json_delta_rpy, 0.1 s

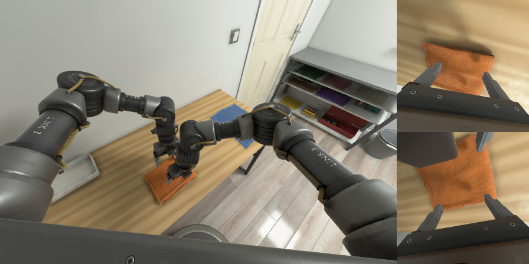R 380 118 82, 3 24 -97, 65 -74 -16, 98. L 459 188 81, -16 8 -98, 65 -74 -17, 98. Base. Head 5 50. Camera 121 10 707, 64 5 -76, 9 -100 0

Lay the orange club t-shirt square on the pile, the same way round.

{"base": {"forward": 18.2, "left": -0.3, "turn_left": -2.4}}
